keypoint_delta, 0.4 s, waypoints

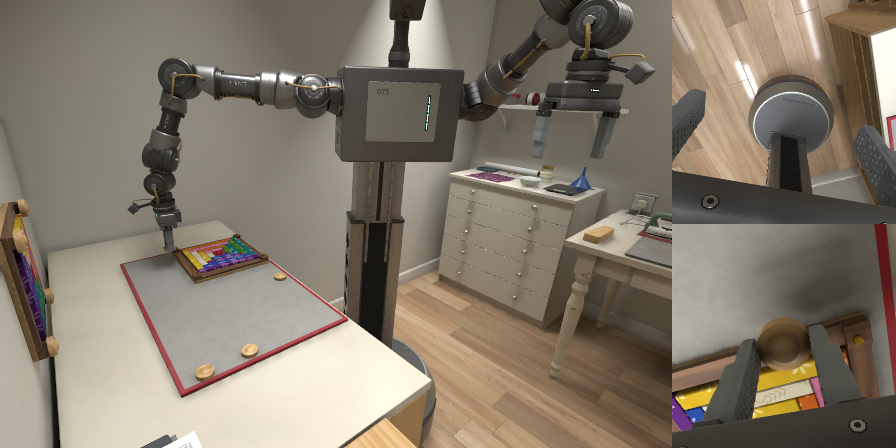R -531 483 1065, 0 100 0, -55 0 84, 37. L 433 93 665, 0 100 0, -99 0 -12, 110. Base. Camera 562, 1 35 94, 100 -3 0

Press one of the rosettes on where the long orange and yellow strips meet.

R490512564481501531521501469 L500500500 B500500500
